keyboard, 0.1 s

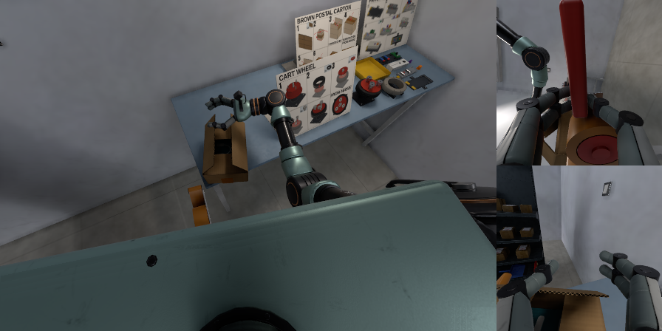R -135 489 439, -98 17 -7, -9 -14 99, 60, tips 0 -39 145, 12 38 147, -12 38 147. L -148 628 29, 91 15 38, -8 98 -18, 17, tips 0 18 145, 12 -17 146, -12 -15 146. Base. Camera 716, 0 90 43, 100 0 0

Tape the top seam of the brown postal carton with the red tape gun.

R> a1 f2 j1 L> d5 f6 s2 i1 e2 l1 x15
